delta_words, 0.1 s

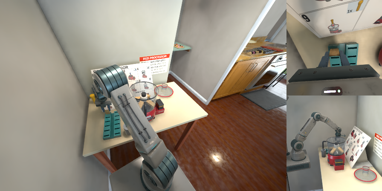R -301 609 514, -1 100 0, 98 1 22, 34. Base. Camera 684, 0 66 75, 100 0 0

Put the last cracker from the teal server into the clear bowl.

R up 15 close 2 B500500500
